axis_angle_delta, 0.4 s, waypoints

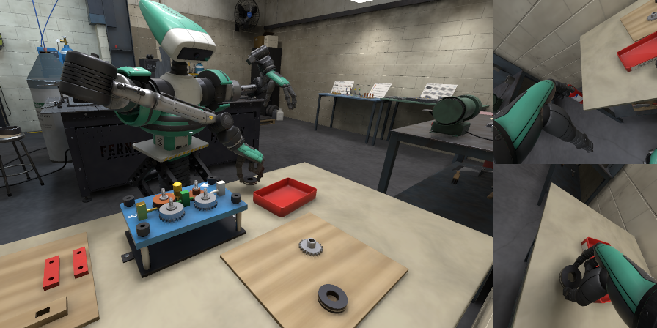R 438 -62 40, 0 -1 -100, 67 74 -1, 27, tips 15 18 124, 16 75 125, 6 45 63, -10 42 56, -22 42 51. L 379 229 252, 1 0 -100, -100 0 -1, 96, tips 15 12 123, 21 -106 124, 4 -106 125, -13 -107 122, -28 -104 102. Base. Camera 828 -694 383, -51 78 -36, 83 55 3

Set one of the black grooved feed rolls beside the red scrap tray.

right position: 0.1 0.0 -2.7; rotation: 0.38 -0.86 -0.35 0.4; gripper: 1.2; thumb: 0.1 1.8 -0.3; index: 0.1 -1.8 -0.4; middle: 0.0 0.0 0.0; ring: 0.0 0.0 0.1; little: 0.1 -0.1 0.1
left position: 0.0 -0.1 0.0
base: 0.0 0.0 0.0
